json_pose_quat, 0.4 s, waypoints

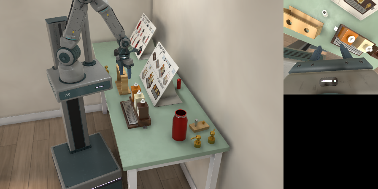R 172 308 194, 1 0 -100, 94 33 1, 62. Base. Camera 1642 -283 1077, -76 36 -55, 44 90 -1
{"arm": {"position": [0.172, 0.308, 0.194], "rotation": [0.001, 0.577, 0.816, 0.003], "gripper": 0.062}, "base": [0.000, 0.000, 0.000]}

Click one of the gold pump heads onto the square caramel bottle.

{"arm": {"position": [0.020, 0.310, 0.185], "rotation": [-0.001, 0.441, 0.898, -0.001]}}
